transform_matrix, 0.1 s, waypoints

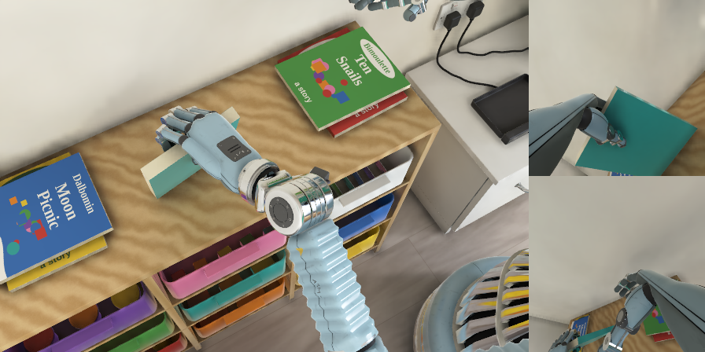R 552 -189 1083, 57 80 -20, 69 -59 -42, 108, tips 16 23 126, 25 155 127, 7 155 127, -11 156 122, -28 156 103. L 786 59 938, 47 5 -88, -74 57 -36, 16, tips 17 -75 127, 25 -108 127, 7 -108 127, -11 -108 122, -28 -108 106. Camera 537 438 1685, 15 -43 -89, -96 -29 -2
right matrix: 0.457 0.687 0.565 0.552 -0.100 -0.592 0.800 -0.189 0.884 -0.421 -0.202 1.083; gripper: 0.108; thumb: 0.016 0.023 0.126; index: 0.025 0.155 0.127; middle: 0.007 0.155 0.127; ring: -0.011 0.156 0.122; little: -0.028 0.156 0.103
left matrix: -0.481 -0.742 0.466 0.786 -0.822 0.567 0.054 0.059 -0.304 -0.357 -0.883 0.938; gripper: 0.016; thumb: 0.017 -0.075 0.127; index: 0.025 -0.108 0.127; middle: 0.007 -0.108 0.127; ring: -0.011 -0.108 0.122; little: -0.028 -0.108 0.106

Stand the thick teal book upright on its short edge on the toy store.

right matrix: 0.457 0.688 0.564 0.552 -0.099 -0.591 0.801 -0.189 0.884 -0.421 -0.202 1.083
left matrix: -0.476 -0.794 0.377 0.795 -0.807 0.565 0.171 0.054 -0.349 -0.223 -0.910 0.943; gripper: 0.002; thumb: 0.018 -0.091 0.121; index: 0.024 -0.098 0.125; middle: 0.006 -0.105 0.126; ring: -0.011 -0.105 0.122; little: -0.028 -0.107 0.106
